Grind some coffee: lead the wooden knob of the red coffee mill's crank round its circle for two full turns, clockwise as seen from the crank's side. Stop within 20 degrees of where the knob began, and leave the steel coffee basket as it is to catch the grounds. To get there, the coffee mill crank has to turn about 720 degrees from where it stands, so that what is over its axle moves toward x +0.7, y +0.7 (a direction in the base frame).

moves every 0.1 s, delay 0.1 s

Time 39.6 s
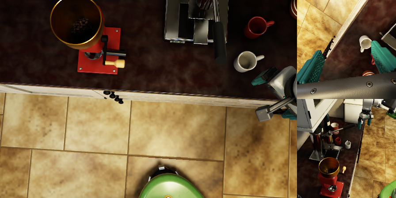C585 R572673266500600500434500575094e646648239

hold
R498501506501500502500e503498498
R495504515504501505494e504496497
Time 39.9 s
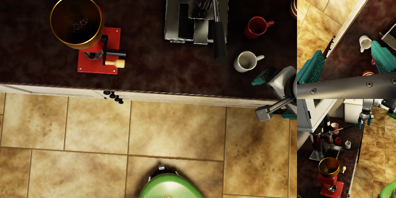C585 R572673267499600500434499575094e647648238

R487509524507502509500e507495495
R478514529509503513495e506502496
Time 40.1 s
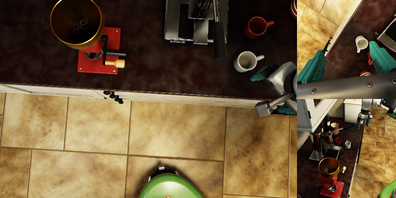C585 R570675272493600505436492576088e648647237

R470518528510503515500e501516500
R464520521511503516496
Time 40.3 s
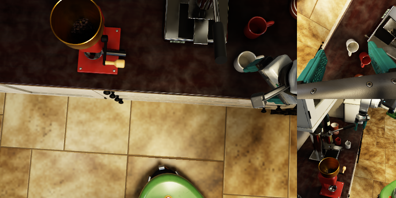C585 R564679278483598512439480577083e648650237

R459520512511503516500
R457520505511503516496
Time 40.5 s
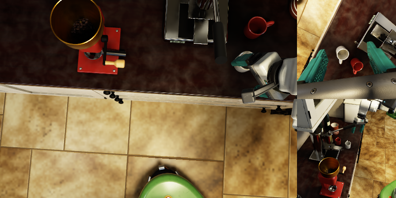C585 R555683281473594521444467576079e647657238

R456519501511503515500
R456517498510503515496
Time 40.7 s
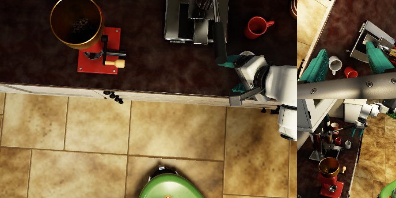C585 R546688282463589528450455574075e644665239

R456516495510503515500
R456515494510503515495e483541498
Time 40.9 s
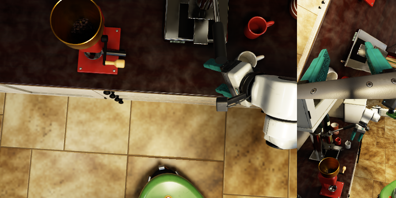C585 R537691281455582535456445571071e641674239

R456514494510503515500e480542496
R457514494510503514496e476544495
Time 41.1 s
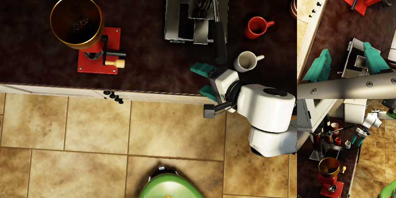C585 R528694280447574542464436568066e637682239

R457513494510503514500e471549491
R456512495510503514496e463559484
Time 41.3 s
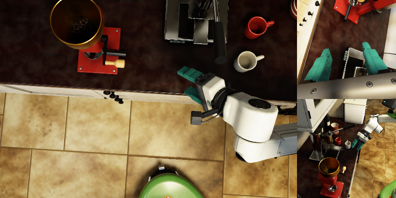C585 R519697279442565548473428564062e630692237

R456510498510502514500e455564476
R456510501510503514496e453560471
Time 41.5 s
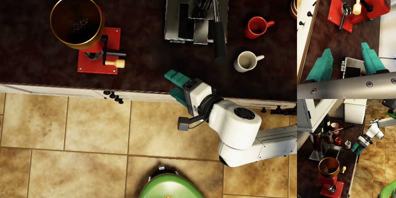C585 R509699279436555554481421559058e621705233

R457508505509503513500e456546473
R457506509509503513500e456538473
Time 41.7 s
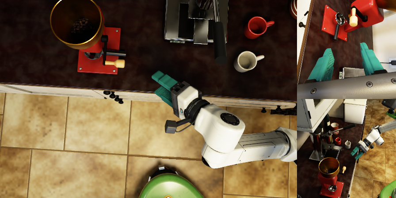C585 R500701280432545558490416554054e611715227

R465504512508503511500e463529476
R475503512506502508500e475517485
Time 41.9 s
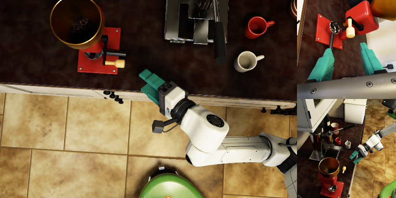C585 R492702282430536562498413549054e603722222

R487500510504501505500e488507494
R495499505502501503497e496502498
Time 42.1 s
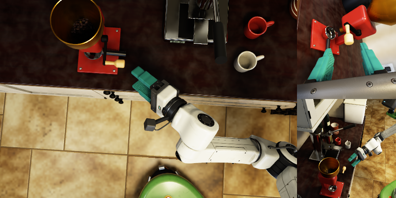C585 R488703284430532563502411546054e600723221

Re500501499
hold
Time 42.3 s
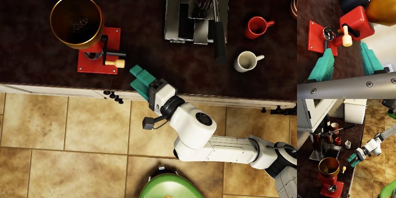C585 R488702285429530564503411546054e600723221

hold
hold
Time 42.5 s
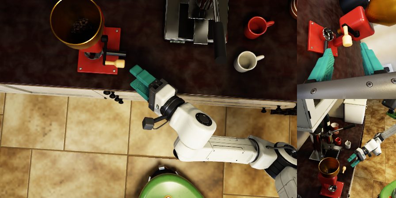C585 R488702285429530564503411546051e600723221

hold
hold
R495501504e492502498
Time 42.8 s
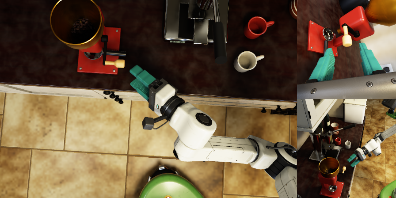C585 R488702285429530564503411546051e600723221

R489502507500500500492e485503497
R485504510e484499501
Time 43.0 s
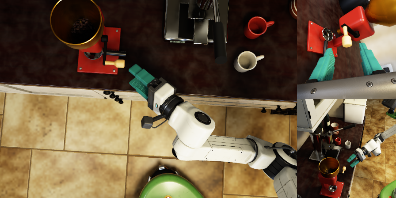C585 R486703286429530564503411546043e597724220

R483505513500500500495
R482505515
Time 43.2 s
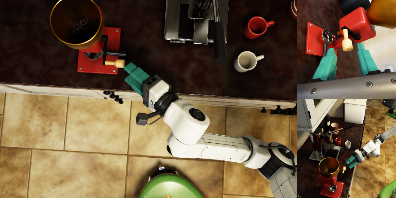C585 R482704289429531564503411546038e594723222

R483506513
R487504511
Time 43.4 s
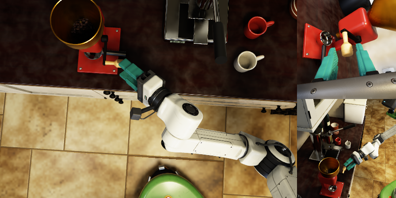C585 R479705292430531564503411546038e591721223

R491503507500499500500
R496501504e495500499
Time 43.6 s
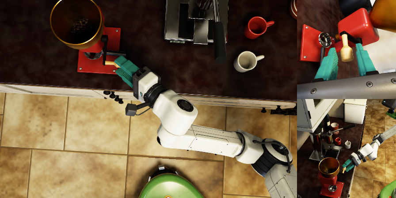C585 R476706294429531564503411546038e589720224

R499500501501500500497e497502497
hold
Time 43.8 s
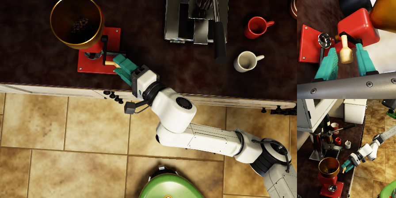C585 R476706294429530564503411546038e588721224

R500500500500500500500
R500500500500500500462
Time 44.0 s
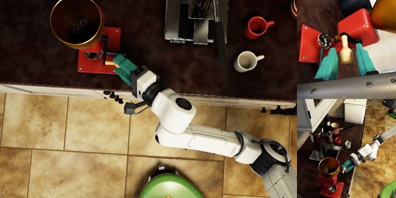C585 R476706294429530564503411545035e588721224

R500499500500500500500
hold
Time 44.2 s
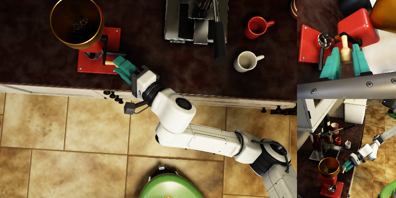C585 R476706294429530564503411545023e588721224

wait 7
R500498500
hold
hold
R500490500
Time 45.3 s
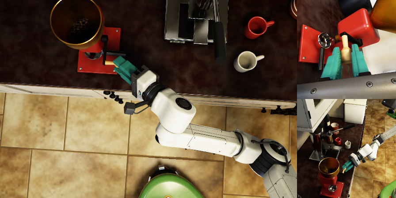C585 R476706294429530564503411545023e588721224

R500480500
R500470503
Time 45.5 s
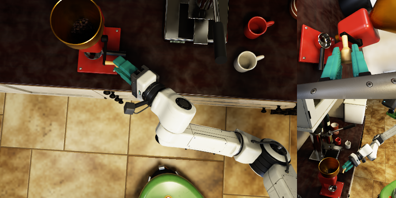C585 R476705294429532563502412547023e588719225

R500467508
R501466516e500481518
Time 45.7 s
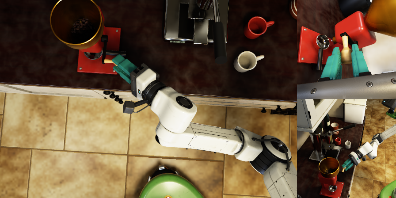C585 R476700295429533563502412548023e587716228

R502468525e500478520
R503475535e500477519
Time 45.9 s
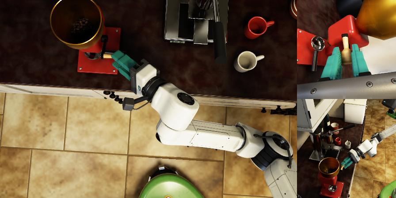C585 R476693298429532563502412547023e588711233

R503483542e499477518
R503496546e498480515
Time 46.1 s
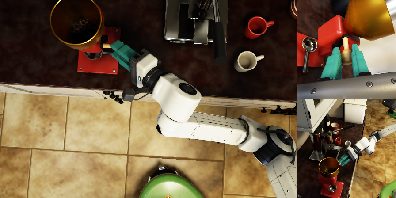C585 R477689305428531562502412547023e588706237

R504504546e496484511
R504513541e495491506
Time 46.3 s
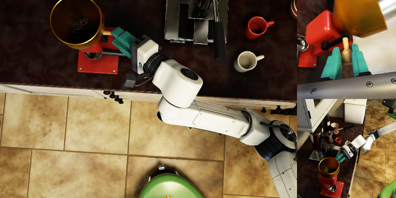C585 R477688314428532562502412547024e587703239

R503520535e494495503
R503523529e494498500
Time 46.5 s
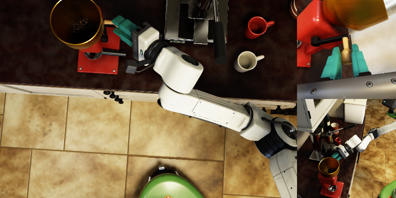C585 R478691321428531562503412546024e587701240

R503524524e493501498
R502525520e493502498
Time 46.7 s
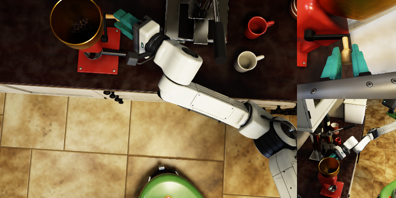C585 R478695325428530562503411546024e586701240

R502525517e493503497
R502525513e494502498
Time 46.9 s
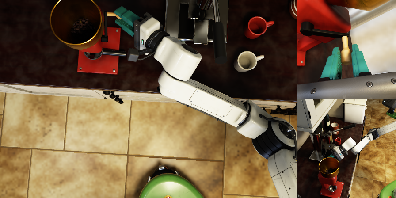C585 R478699328428529563503411546024e585702239

R502525511e494504497
R502527509e493507495
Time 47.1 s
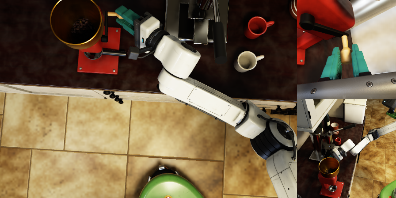C585 R478703329428529563503411545024e584703239

R502528506e495507495
R501530503e495508494
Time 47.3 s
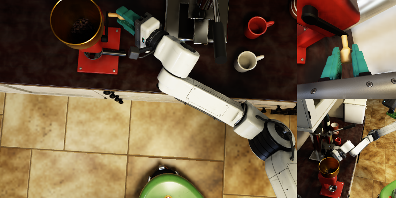C585 R478707330428529563504411545024e583704238

R501529499
R501529494
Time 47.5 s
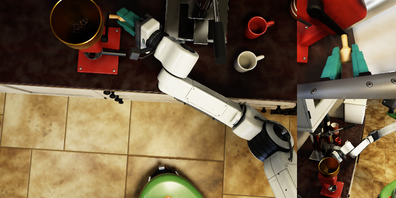C585 R478711330428529563503411545024e583706237

R500530488
R500531479
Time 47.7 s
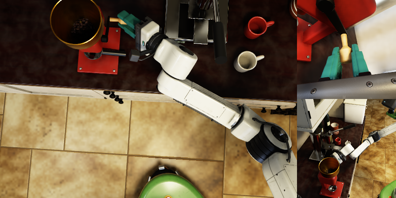C585 R478715329429529564504411545024e582709234

R499527471
R498520463
